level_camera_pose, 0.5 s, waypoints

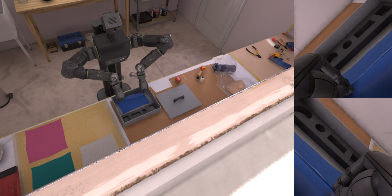R -116 1166 772, 3 100 2, 52 0 -86, 0, tips 11 36 103, 18 41 105, 2 43 106, -11 38 102, -23 40 91. L 39 1170 859, -3 100 -1, -42 0 91, 0, tips 13 -42 103, 18 -40 105, 3 -40 104, -11 -38 102, -24 -40 92. Base. Camera 1248, 6 83 56, 100 -7 0
R471791443503600502552500414000t500500500i500500500m500500500r500500500l500500500 L510793465497600499458500591000t500500500i500500500m500500500r500500500l500500500 B500500500

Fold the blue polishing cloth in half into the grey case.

R471792443503600502552500414000t508535475i497478487m502487492 L510793464497600499458500591000t506467476i496522488m501511494
